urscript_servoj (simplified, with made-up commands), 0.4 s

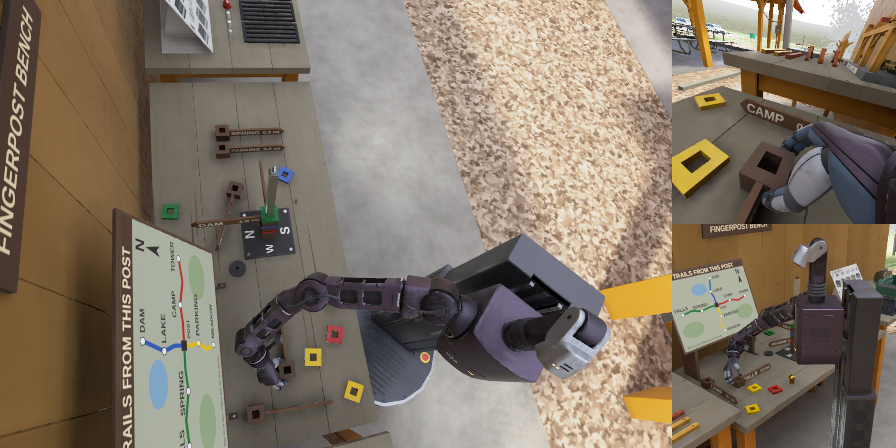R joints 46 57 -84 50 145 -65 -77, 398 -330 25, -37 33 -87, 67 74 0, 43, tips 12 10 105, 20 66 105, 5 66 105, -8 34 53, -18 33 48. Torso joints 660. Base. Camera 450 -404 1303, -40 -7 -91, -60 77 20
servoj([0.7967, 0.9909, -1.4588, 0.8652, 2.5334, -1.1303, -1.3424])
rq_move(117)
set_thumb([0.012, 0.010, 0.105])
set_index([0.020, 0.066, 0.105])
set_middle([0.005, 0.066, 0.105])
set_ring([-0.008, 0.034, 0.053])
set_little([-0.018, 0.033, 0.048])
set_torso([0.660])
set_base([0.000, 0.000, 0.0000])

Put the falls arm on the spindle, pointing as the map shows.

servoj([0.8177, 1.0402, -1.4572, 0.9506, 2.5141, -1.1140, -1.2954])
rq_move(165)
set_thumb([0.017, 0.056, 0.086])
set_index([0.017, 0.040, 0.098])
set_middle([0.004, 0.039, 0.095])
set_ring([-0.008, 0.034, 0.051])
set_little([-0.017, 0.033, 0.045])
